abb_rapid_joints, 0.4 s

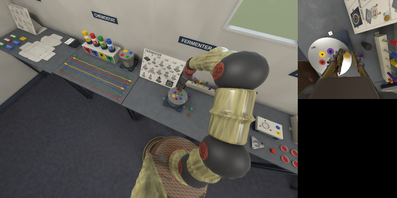R joints -15 18 31 87 0 44 -55, 593 149 956, -2 -1 -100, 94 -35 -2, 32. Torso joints 252. Base. Camera 36 218 1722, 40 17 -90, 40 -92 0
MoveAbsJ [-14.8,18.5,31.1,87.1,-0.1,44.2,-54.5], vmax, fine, tool0;
g_MoveTo 31.9;
Set_torso [251.7];
Set_base [0.0,0.0,0.0];

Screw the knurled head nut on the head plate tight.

MoveAbsJ [-14.9,18.5,31.0,87.1,-0.5,44.4,-106.7], vmax, fine, tool0;
